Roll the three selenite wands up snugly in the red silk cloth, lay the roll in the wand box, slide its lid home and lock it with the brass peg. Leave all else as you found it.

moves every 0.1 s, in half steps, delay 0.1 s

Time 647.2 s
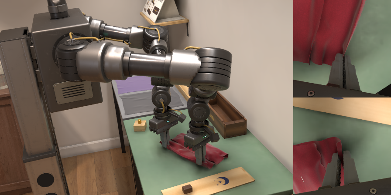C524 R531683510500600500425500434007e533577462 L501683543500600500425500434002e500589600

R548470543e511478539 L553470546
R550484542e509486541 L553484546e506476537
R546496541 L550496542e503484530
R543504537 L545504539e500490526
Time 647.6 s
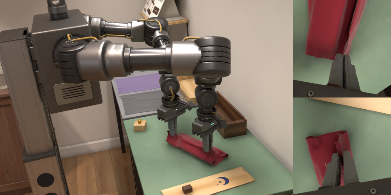C524 R540678518500600500425500434007e535573469 L511678552500600500425500434002e501584607

R536514532 L537514536e500502522
R531514529 L534514533
R526514524 L531514525
R521512519 L524512520
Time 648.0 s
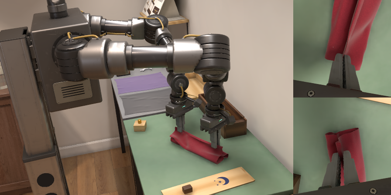C524 R547680524500600500425499434007e536576476 L518680559500600500425500434002e501584611

R519512515 L519512517
R519512515 L517512517
R517512515 L517512515
R515510514 L515510514
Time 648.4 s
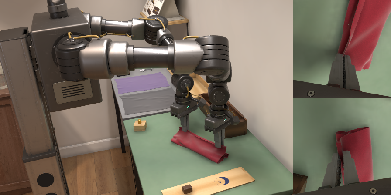C524 R550682527500600500425500434007e536578480 L522682562500600500425500434002e501586612

L510508509
hold
L500500500
hold
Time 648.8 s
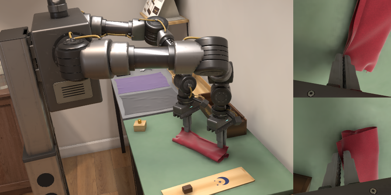C524 R552683529500600500425500434007e536578482 L524684564500600500425500434002e501586612

hold
R503500504 L503502504
R507502507 L505502507
R510504509 L508504509
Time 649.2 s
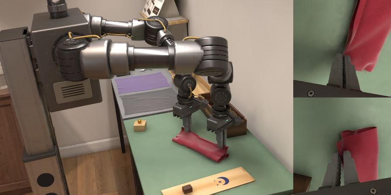C524 R552683529500600500425500434007e536579482 L524684564500600500425500434002e501586613

R510504509500502500510 L510502509500500500515
hold
L502500502
hold
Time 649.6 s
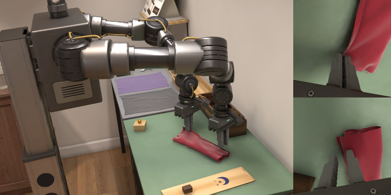C524 R554684530500600500425500434017e536579484 L526684565500600500425500434015e501586613

R500498500 L500498500
R500488502 L500488502
R502476500500500500540 L500476502500500500540
R499466492500500500540 L489466498500500500540
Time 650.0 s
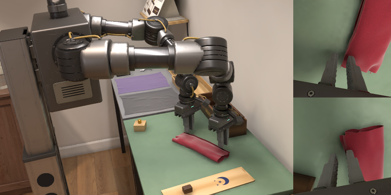C524 R554683531500600500425500434017e536578483 L526683565500600500425500434023e501585614

R492464479500500500540 L474464492500500500540
R484472464500500500540 L458472483500500500540
R478484453500498500540 L448484481500500500536
R478492455500500500539 L450494480
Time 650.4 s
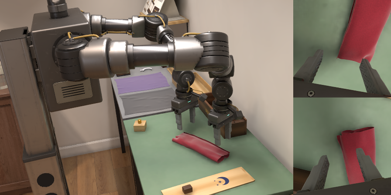C524 R552677526500600500425500434064e536574476 L520677563500600500425500434081e501582615

R484496466 L463496486e500496500
R491498483500500502500 L479498494
hold
L498500500
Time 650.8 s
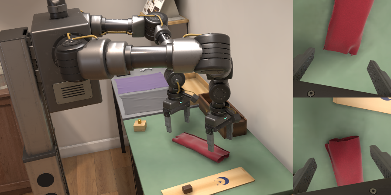C524 R549676520500600500425500434096e535573471 L514676561500600500425500434095e501582615

hold
hold
R498510498500502500504e503504504 L502512500500502500504
R498524498e501512506 L504524497
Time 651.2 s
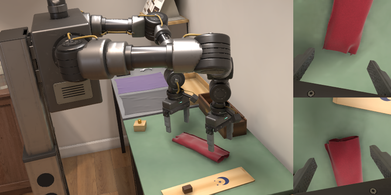C524 R549676520500600500425500434096e535573471 L514676561500600500425500434095e501582615

R497542496500504500500e501526508 L506540497500504500500
R499550496 L506548497
R499550496 L504552497
R500544498 L502546500
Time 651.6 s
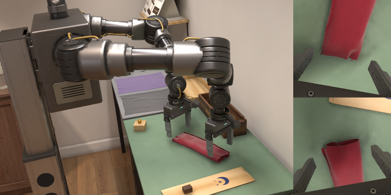C524 R549684519499600500423499436100e535579472 L515684560500600500424500436099e501588612

R498534500 L500534500
R498524500 L498524502
R500512502 L500512500
hold
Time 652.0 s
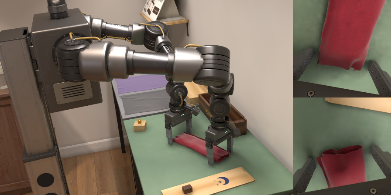C524 R549690519499600500423499436100e535583473 L515690561500600500423500436099e500592612

hold
R500502500500500500460 L500502498500502500460
R500502500500500500460 L500502500500502500460
R500502500500500500460 L500502500500500500460
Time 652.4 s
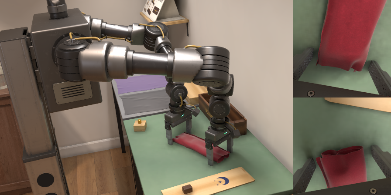C524 R549690519500600500423500436100e535583473 L515690560500600500423500436099e500592611

R500502500500500500460 L500502500
R502502500500500500460 L500502500500500500460
R500502498500500500490 L502502500500500500490
R500502498500500500490 L500502498500500500490
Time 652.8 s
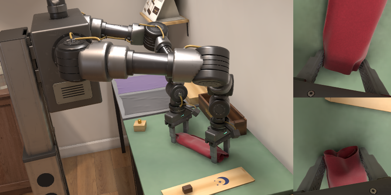C524 R549690519500600500423500436046e535583473 L515690561500600500423500436048e500592612

R500502500500500500490 L502502498500500500490
R500502500500500500490 L500502498500500500490
R500502500500500500490 L500502500500500500490
R500502500500500500490 L500502500500500500490
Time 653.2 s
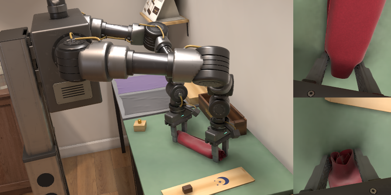C524 R549690519500600500423500436032e535583473 L515690560500600500423500436034e500592611

R502502502500500500490 L502502502500500500490
R500502500500500500490 L502504500500500500490
R500502500500500500490 L500502500500500500490
R500502500500500500491 L500502500500500500490
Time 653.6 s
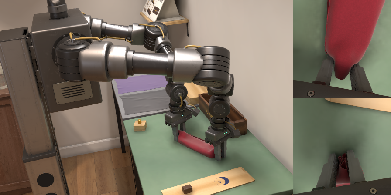C524 R549690519500600500423500436016e535583473 L515690560500600500423500436026e500592611

R500502500500500500492 L502502502500500500490
R502502500 L502502500500500500491
L502502500500500500493
R500502500500500500495 L502502502500500500490
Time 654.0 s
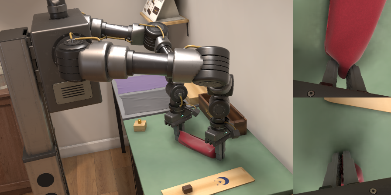C524 R549690519500600500423500436006e535583473 L515690560500600500423500436022e500592611

L500502500500500500490
L498502498500500500495
L500502500500500500495
hold
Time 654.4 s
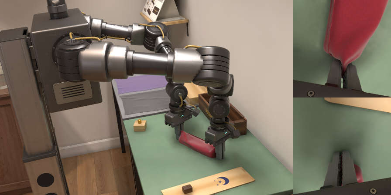C524 R549690519500600500423500436004e535583473 L515690560500600500423500436003e500592611

hold
hold
L500502500500500500490
hold
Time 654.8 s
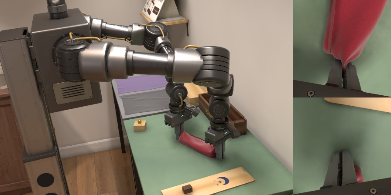C524 R549690519500600500423500436004e535583473 L515690560500600500423500436004e500592611

hold
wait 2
R500488500 L500490500
R500476500 L500476500
R500466502 L502466500
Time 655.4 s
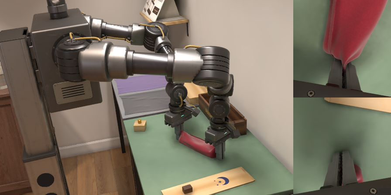C524 R549689519500600500423500436004e535582472 L515689560500600500423500436003e500591612

R498468502 L500466500
R500476502 L500476500
R500488500
hold
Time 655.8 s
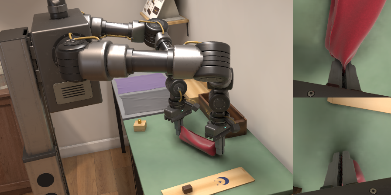C524 R549684520500600500423500436004e535579472 L515684560500600500423500436003e501588613

hold
hold
R503488506 L503488508e501484508
R507474515 L507474515
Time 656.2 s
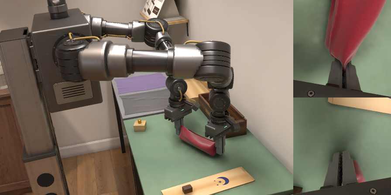C524 R549684519500600500423500436004e535579472 L515684560500600500423500436003e501588613

R515450528 L515452528
R521436537 L521438537
R527430548500504500500e505452540 L531430551500504500500
R526440554500508500500 L539438562500508500500
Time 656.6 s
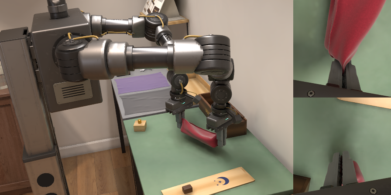C524 R552675525500600500423500436004e536572476 L519675566500600500423500436003e501579620

R529454562500514500500 L550454577500514500500
R530470568500520500500 L560470587500518500500
R531484572502524500500 L567484594502524498500
R529494572502526500500 L570494598502526498500
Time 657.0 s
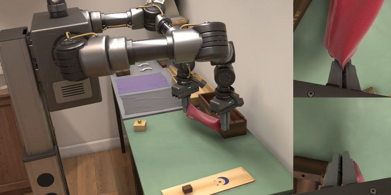C524 R558667537500600500417500444004e536569489 L528667581500600500417500444003e500572630

R527500573502528498500 L572498597502528498500e493482530
R525500573502528498500 L571498595502526498500e496482521
R525500575502528498500 L573496595502528498500
R527498575502526498500 L571496593502526498500
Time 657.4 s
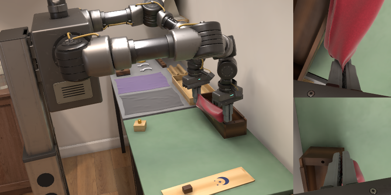C524 R563667551501600501408501460004e534572504 L542666599501600501408501460003e499569634

R525500575502526498500 L570500591502526498500
R522500571502526498500 L567498584502526498500
R518500558502520498500 L554498566502522498500
R513500538502514498500 L536496543502514498500
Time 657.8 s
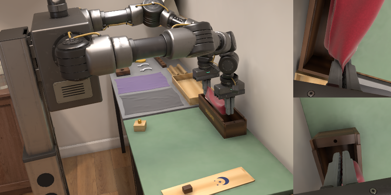C524 R568667565501600502403502477004e529576521 L556666617502600501403502477003e500571631

R507496519 L518498519
R501496506 L507496505
hold
hold
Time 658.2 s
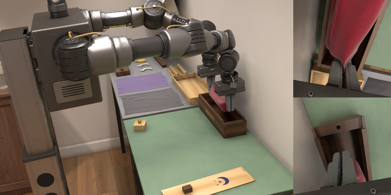C524 R569667569502600502402503481004e528577525 L559666621502600502402503481003e500572629

L500498500500502500500
hold
hold
hold
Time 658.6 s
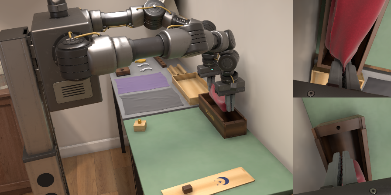C524 R569667569502600502402503481004e528577525 L559666621502600502402503481003e500572629

hold
R498512502 L498512502
R496528503500502500500 L496528503
R496550503 L496552503e499550494
R498564502 L498564502
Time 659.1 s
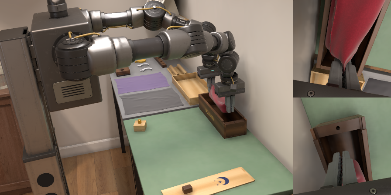C524 R569670569502600502402503481004e527581526 L559669621502600502402503481003e500576629

R500568500 L498570500
R500560500 L502560500
R500548500 L500548498
R500536500 L500534498
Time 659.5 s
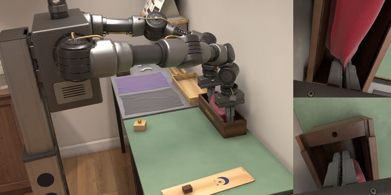C524 R569683569502600502402502481004e523591531 L559682621502600502402502481003e500588624

R500528500 L500526500
R498524500500500500521 L500524500500500500522
Re497506505 L500516500
R500506500
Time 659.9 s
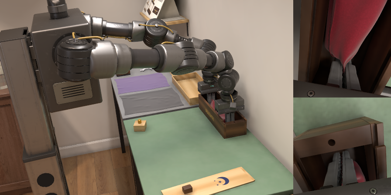C524 R569688569502600502402502481014e520595534 L559687621502600502402502481003e499593621

hold
hold
R500500500
hold
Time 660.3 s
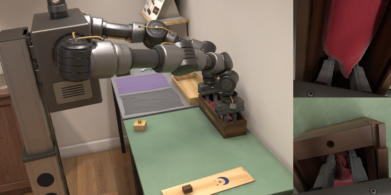C524 R569688569502600502402502481025e520594533 L559688621502600502402502481025e499593621

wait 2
R500488500 L500486500
R500472500 L500470500
R500442500 L500442500
R497418496500500500519 L498418498
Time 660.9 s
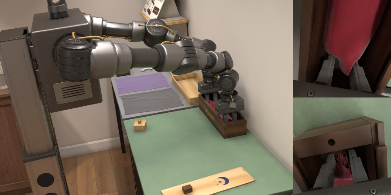C524 R569685569502600502402502481025e523590531 L559685621502600502402503482025e500588624

R491400485500506500500 L495396497
R480400467500514500500 L484390491
R460436432500528502500 L453406472
R445476402500542502500e544472352 L422428450e479430579
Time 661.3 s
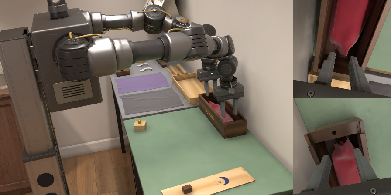C524 R567667565503600502401503487044e532576514 L557665620503600502402503481025e499571635

R433506382500550502500e532492346 L409452443e477450567
R429512380500552502500e518498357 L416464446e483462542
R426514379501554504500e509508364 L436478460
R426514379501554504500 L459486475
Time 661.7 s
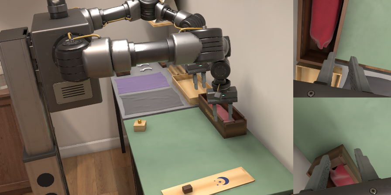C524 R554667544503600501402503519044e536575486 L541656610503600502402504482025e495563645

R428514378501554504500e490508374 L480496487
R428516378499552504500e484498383
R428514378499554504500e476494386 L498500498
R426514379499554504500e470504383
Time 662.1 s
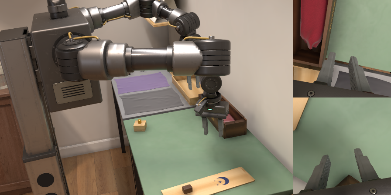C524 R541669521503600501414502552044e533575463 L538655607502600502402503481025e495562645

R426512379501554504500e460510383
R429514380501552504500e451516383
R431508382500552502500e444506384
R429514382498550502500
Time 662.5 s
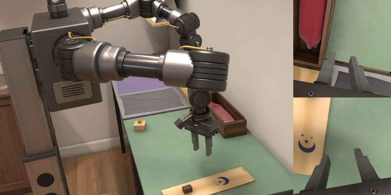C524 R528671498501600501438500578044e524577440 L538654608502600502402503481025e495563645

R437510395498546502500
R446508410500540502500
R463506437500528502500
R477504459500518502500
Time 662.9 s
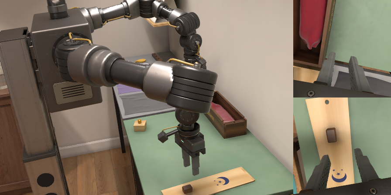C524 R516673478501600501464500593044e512579422 L538654607502600502402503481025e495563645

R489502482
hold
hold
hold
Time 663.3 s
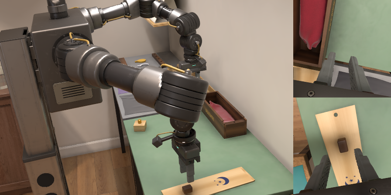C524 R514674475500600501469499595044e510579420 L538655608502600502402502481025e495563645

hold
R500514500500500500496
R500530502
R498554502
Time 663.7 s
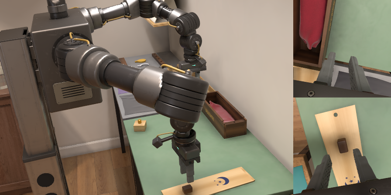C524 R514676475500600501469499595040e510580420 L538655608502600502402503481025e495563645

R498568502
R498564500
R500544500e506518511
R500520500500500498500e505504505
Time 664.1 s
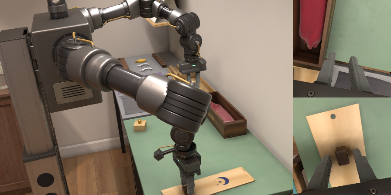C524 R513688475499600500469499595040e511587423 L538655607502600502402502481025e495562645

Re503500504
R498500500
hold
R500500500
R500500500500502500460
